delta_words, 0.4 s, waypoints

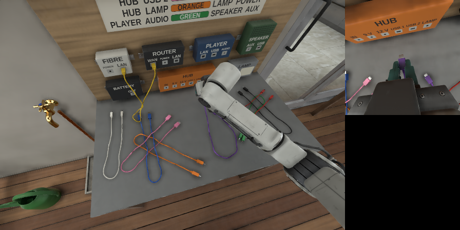R 128 486 444, -13 84 52, 97 0 24, 16. Base. Head -14 57. Camera 602, 0 84 54, 100 0 0

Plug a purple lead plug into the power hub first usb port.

R left 16 down 29 away 67 tipaway 1 close 16 B500500500
